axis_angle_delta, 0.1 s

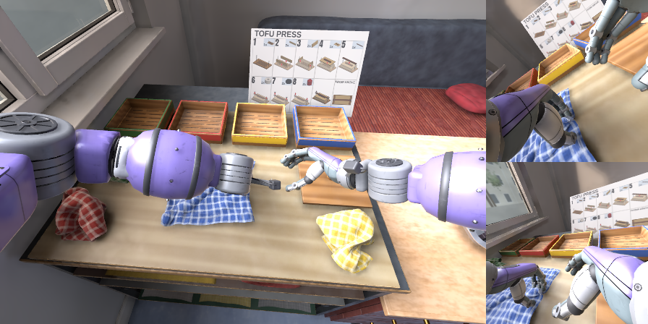R 505 -118 97, 0 74 -67, 100 0 0, 70, tips 15 4 124, 21 89 126, 4 89 126, -13 89 122. L 514 -3 27, 0 -1 -100, -100 4 0, 28, tips 14 -23 124, 21 -66 125, 4 -65 125, -12 -60 122. Base. Head 0 50. Camera 172 0 540, 64 0 -77, 0 -100 0

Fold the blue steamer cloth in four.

right position: 0.0 0.0 0.0; thumb: 0.0 0.0 0.0; index: 0.0 0.0 0.0; middle: 0.0 0.0 0.0; ring: 0.0 0.0 0.0
left position: 0.0 0.0 -0.2; rotation: 0.45 -0.89 0.04 0.1; gripper: 1.9; thumb: 0.0 -0.5 0.0; index: 0.0 0.4 0.0; middle: 0.0 0.4 0.0; ring: 0.0 0.5 0.0
head: -0.1 0.0
